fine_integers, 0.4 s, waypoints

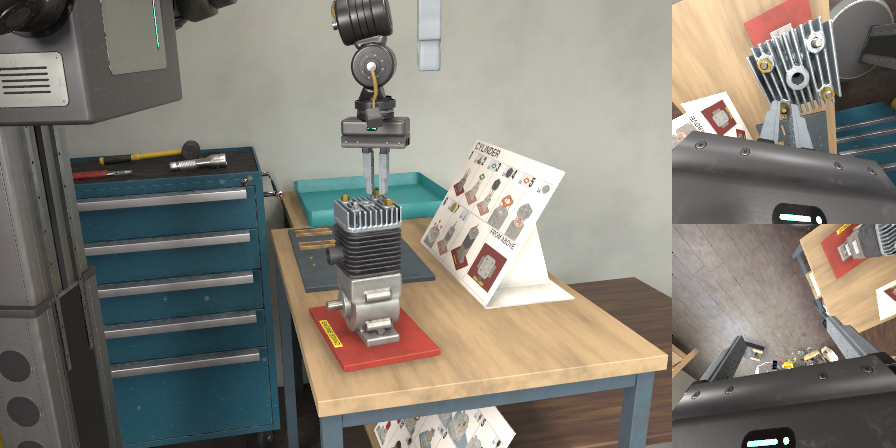R 584 -293 498, 0 0 -100, 0 100 0, 110. L 506 75 267, 0 1 -100, -98 20 0, 12. Base. Camera 567 -980 518, -12 95 -29, 99 12 -4
58444,-29319,49767,3,31415,2,11000,50616,7497,26750,-19827,24302,76,1226,0,0,0

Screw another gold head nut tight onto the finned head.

58505,-29335,49745,6,31412,7,11000,50650,7355,26641,-8510,30224,49,1001,16,1,-1
